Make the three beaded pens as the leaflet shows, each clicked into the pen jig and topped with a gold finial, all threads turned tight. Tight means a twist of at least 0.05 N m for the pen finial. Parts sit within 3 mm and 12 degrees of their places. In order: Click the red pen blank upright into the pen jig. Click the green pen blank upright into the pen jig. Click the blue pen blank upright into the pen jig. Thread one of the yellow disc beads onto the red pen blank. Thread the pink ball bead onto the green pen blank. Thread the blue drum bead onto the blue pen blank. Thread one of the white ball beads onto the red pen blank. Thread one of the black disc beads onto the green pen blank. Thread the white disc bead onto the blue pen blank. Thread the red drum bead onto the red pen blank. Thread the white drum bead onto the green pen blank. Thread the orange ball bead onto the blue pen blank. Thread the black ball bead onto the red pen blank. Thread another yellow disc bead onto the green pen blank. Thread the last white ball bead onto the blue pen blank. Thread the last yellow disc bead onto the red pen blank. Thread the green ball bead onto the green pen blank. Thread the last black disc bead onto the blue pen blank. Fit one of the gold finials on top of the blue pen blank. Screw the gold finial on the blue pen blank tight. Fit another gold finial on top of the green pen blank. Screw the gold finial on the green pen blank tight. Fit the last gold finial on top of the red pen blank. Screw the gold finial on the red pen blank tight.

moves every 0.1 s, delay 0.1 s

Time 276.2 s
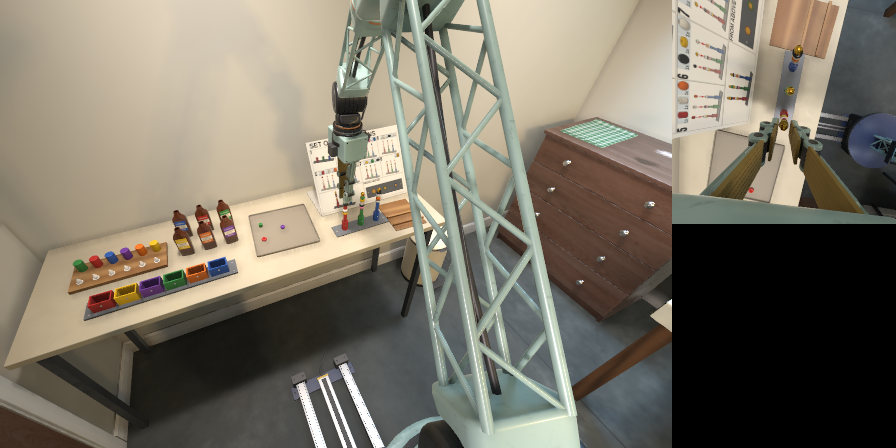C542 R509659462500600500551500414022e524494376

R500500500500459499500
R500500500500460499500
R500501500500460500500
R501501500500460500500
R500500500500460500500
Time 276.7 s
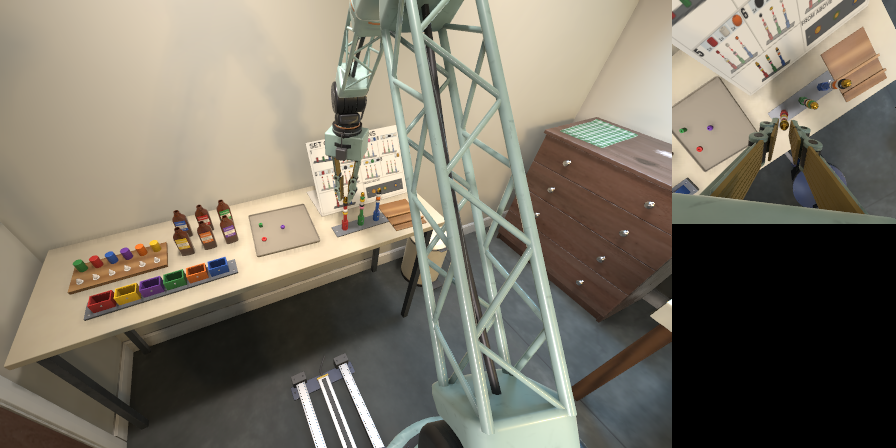C542 R509659462500600500596500473022e524494376

R499499500500459500500
R500500500500459500500
R500500500500460500500
R500500500500460500500
R500500500500460500500
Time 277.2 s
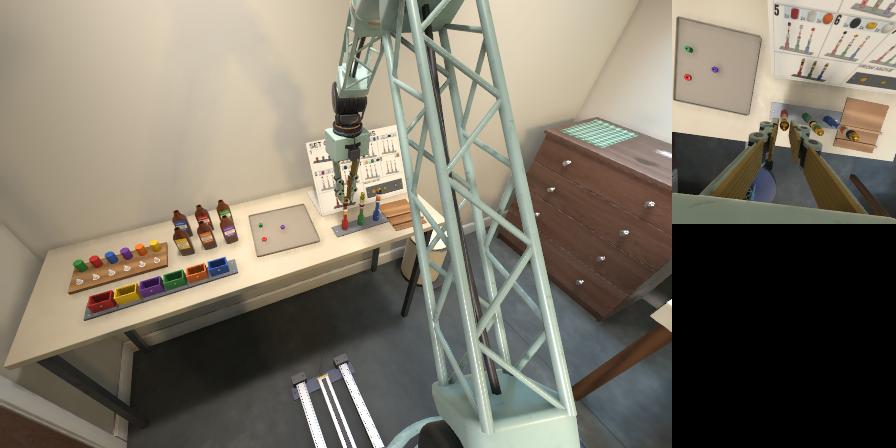C542 R509659462500600500588500547022e524494376

R500500500500460500500
R500500500500459500500
R500500500500459500500
R500500500500460500500
R500500500500460500500
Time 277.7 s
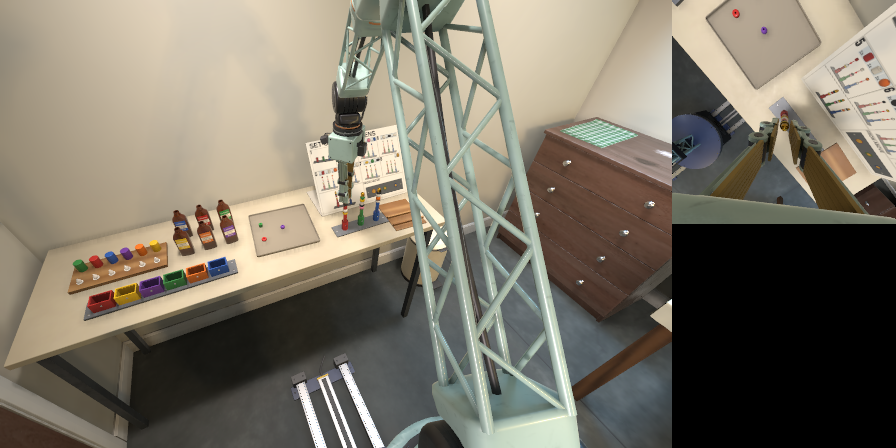C542 R509659462500600500531500595022e524494377

R500500500500460500500
R500500500500460500500
R500500500500459500500
R500500500500459500500
R500501500500460500500
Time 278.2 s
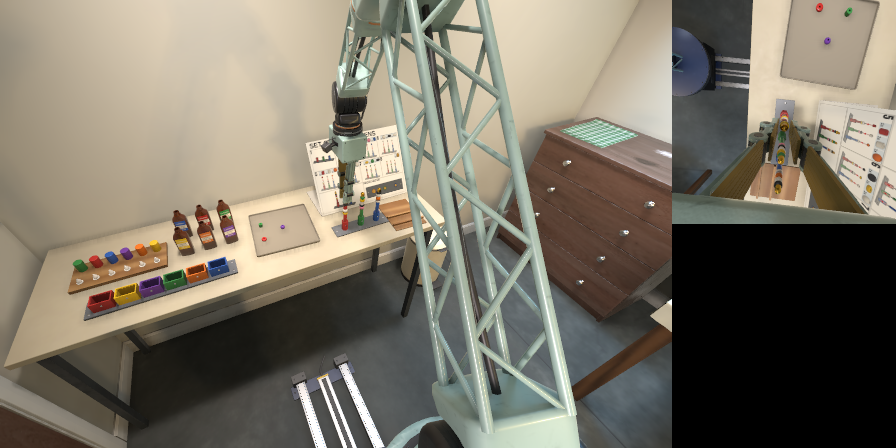C542 R509659462500600500456500590022e524494377

R500501500500460500500
R500500500500461500500
R500499500500466500500
R500500500500472500486
R500500500500484500500
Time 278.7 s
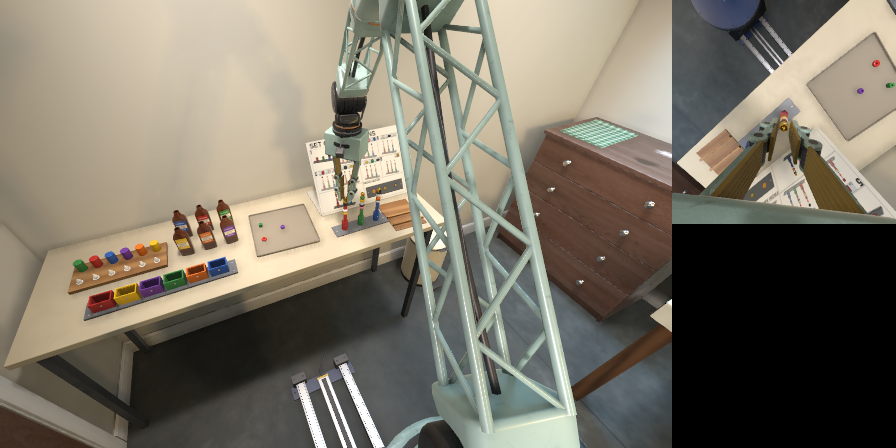C542 R509659462500600500408500538022e523494377

hold
hold
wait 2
R500501500500500500495
R500502500
R500504500500503500500
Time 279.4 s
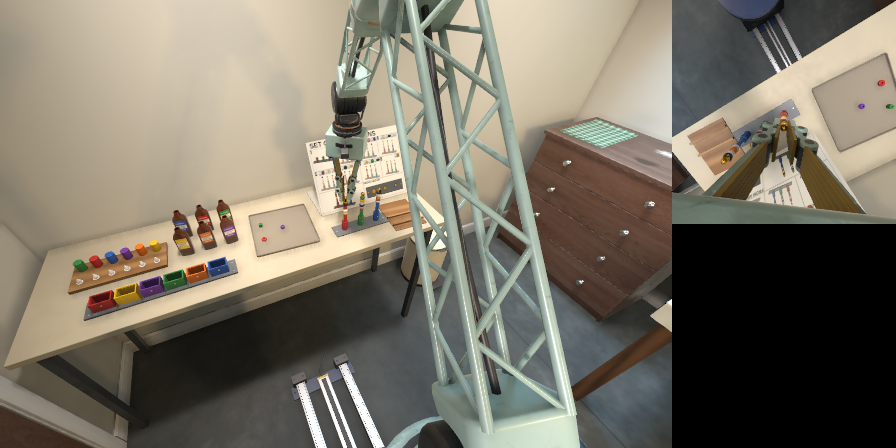C542 R509659462500600500403500525013e523494377

R500505500500515500500
R500505500500529500500
R500505500500537500500
R500505499500540500500
R500505499500541500500
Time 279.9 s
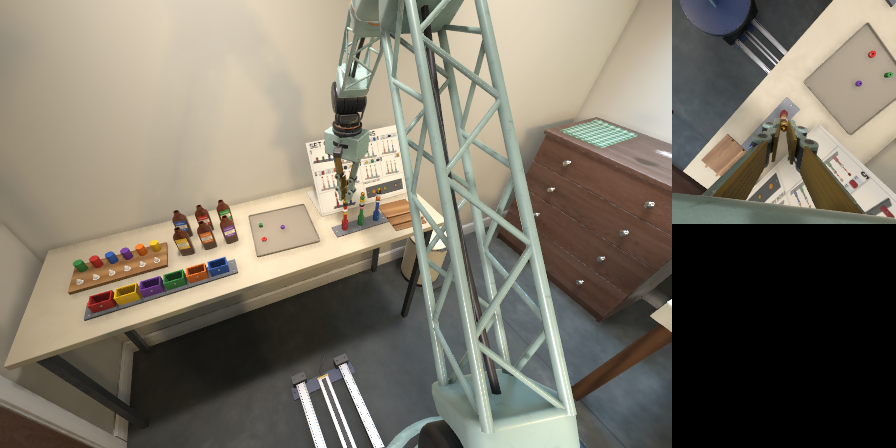C542 R509659462500600500418500558013e523494377

R500505499500541500500
R500505500500540500500
R500505500500540500500
R500505500500541500500
R500505499499541500500
